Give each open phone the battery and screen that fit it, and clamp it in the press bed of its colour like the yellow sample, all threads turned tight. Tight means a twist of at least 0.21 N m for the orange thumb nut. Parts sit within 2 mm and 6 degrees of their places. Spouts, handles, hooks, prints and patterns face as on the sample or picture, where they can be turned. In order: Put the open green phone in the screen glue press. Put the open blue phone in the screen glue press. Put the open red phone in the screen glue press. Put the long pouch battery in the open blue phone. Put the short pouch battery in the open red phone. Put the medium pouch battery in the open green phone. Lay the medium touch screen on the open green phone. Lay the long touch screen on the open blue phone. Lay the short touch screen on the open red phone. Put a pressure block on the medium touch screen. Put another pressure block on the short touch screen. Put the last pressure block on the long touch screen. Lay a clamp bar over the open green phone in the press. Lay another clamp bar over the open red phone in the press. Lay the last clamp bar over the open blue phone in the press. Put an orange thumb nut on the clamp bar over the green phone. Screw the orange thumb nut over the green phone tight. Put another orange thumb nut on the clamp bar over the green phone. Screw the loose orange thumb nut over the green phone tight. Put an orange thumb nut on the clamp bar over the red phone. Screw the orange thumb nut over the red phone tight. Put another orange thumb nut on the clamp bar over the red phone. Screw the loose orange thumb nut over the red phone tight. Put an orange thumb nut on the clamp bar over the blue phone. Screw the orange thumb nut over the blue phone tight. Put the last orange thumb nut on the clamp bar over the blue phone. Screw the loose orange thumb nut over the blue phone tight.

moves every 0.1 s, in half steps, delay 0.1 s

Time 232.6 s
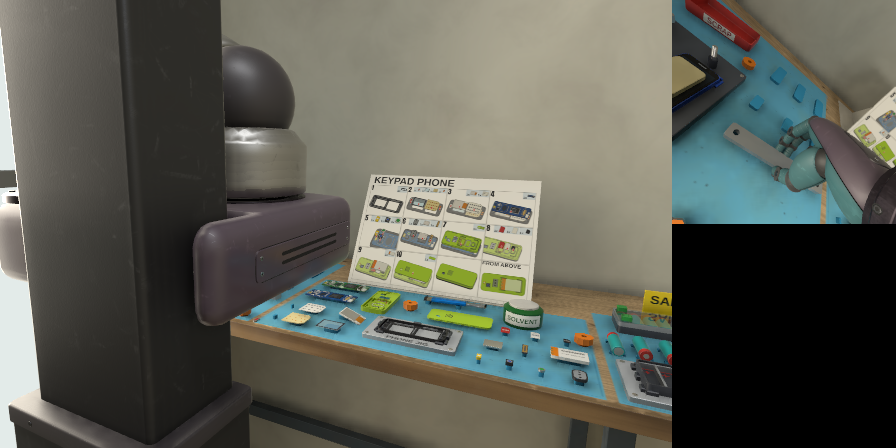C510 R444582485500600499542500591018t515529625i524563626m506563626r490540560l479540554e413453422

R480412505502496499500
R465404514502488499500
R453416517500472500500r499501499l500501499
R449442519500460500500
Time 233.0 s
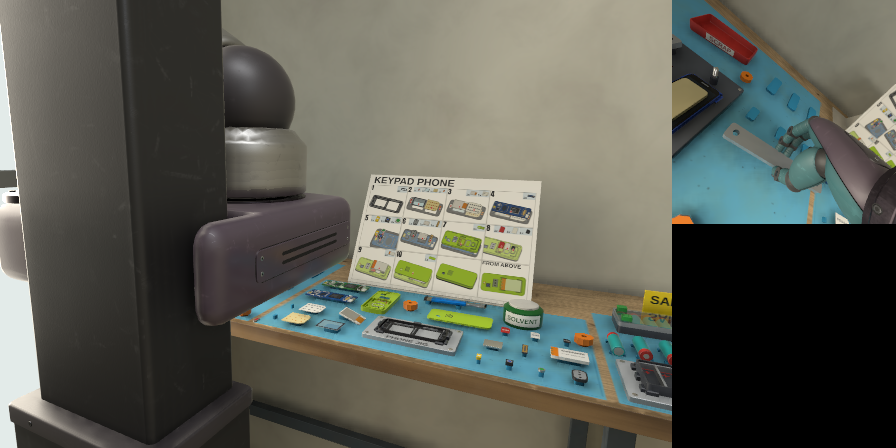C510 R442571486500600500540500592018t515529625i524563625m506563626r490541557l479541552e412445415

R450464521500450500500
R452478520500446500500r500501499
R454484519501446502500
R453488517501446502500
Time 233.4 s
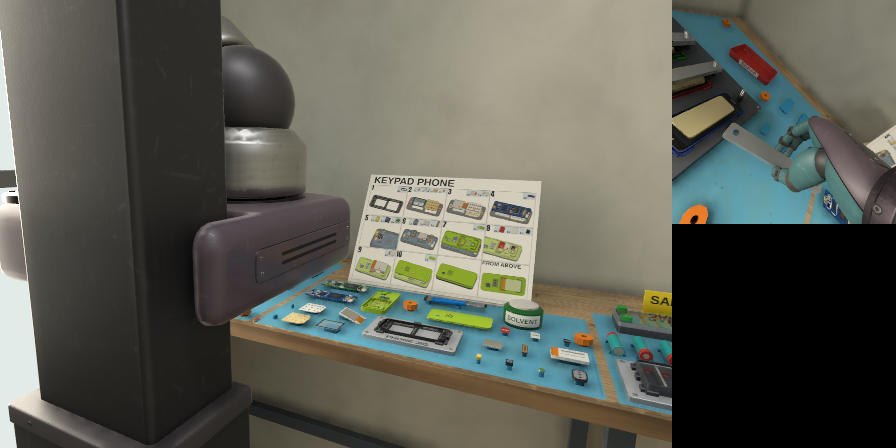C510 R434564489501600500518500598018t515529625i524563625m506563626r490542557l478542551e421437416

R455492518501446502500
R455494518501446502500
R459496516501446502500
R459494516501446502500
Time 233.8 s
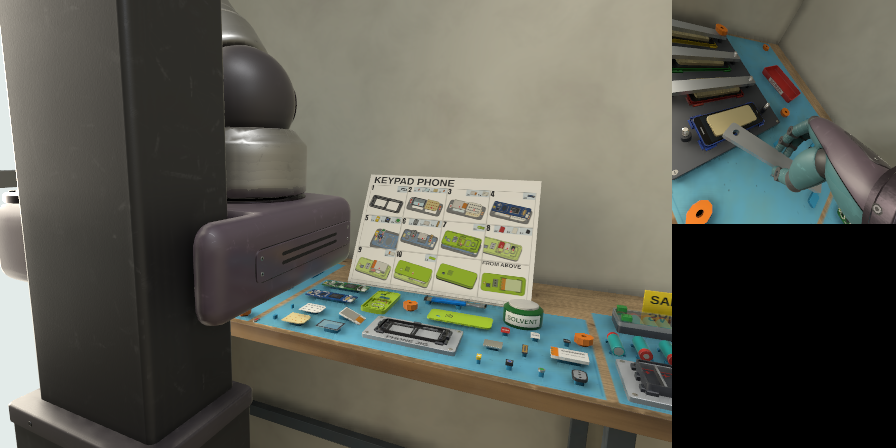C510 R427563492501600499490501599018t515529625i524563625m506563626r490543556l478542551e435433424

R458496515501446502500
R458496515501446502500
R458498515501446502500
R459496516501446502500
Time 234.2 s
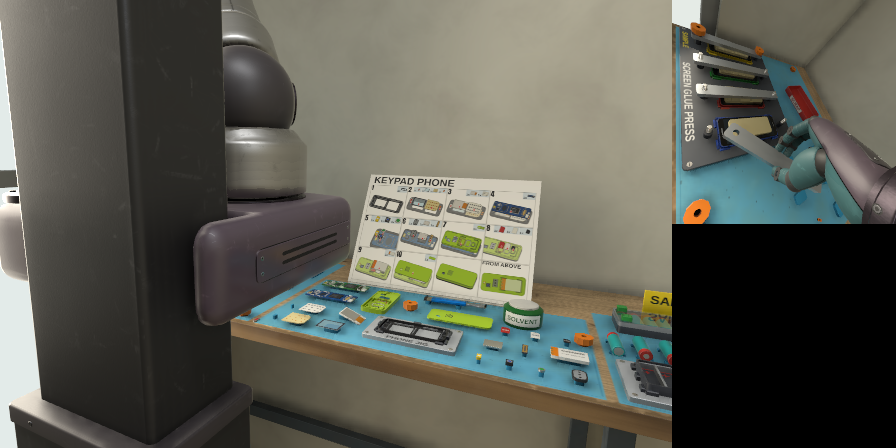C510 R420563494500600499462501592018t515529625i524563625m506563626r490543556l478542551e449433431

R459498516501446502500
R459498516500446500500
R456500515500446500500
R455500518501446502500
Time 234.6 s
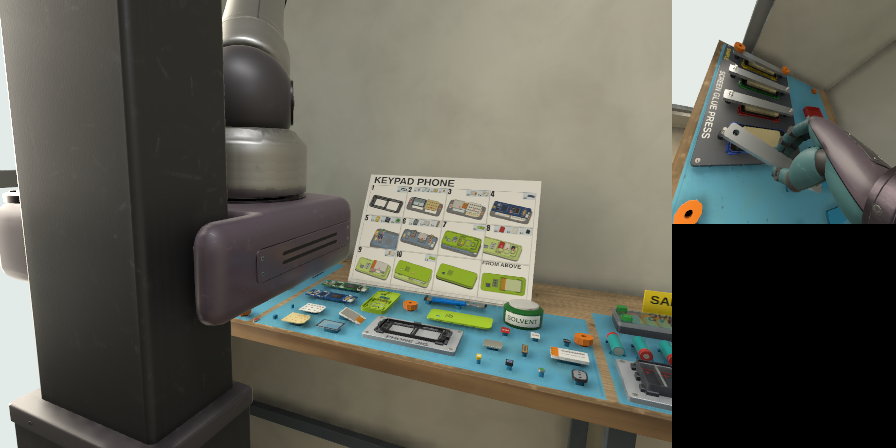C510 R414563497501600500437501578018t515529625i524563625m506563626r490543556l478542551e466438439

R454504519501446502500
R455506518501450502500
R457512517501456502500
R465516514501464502500
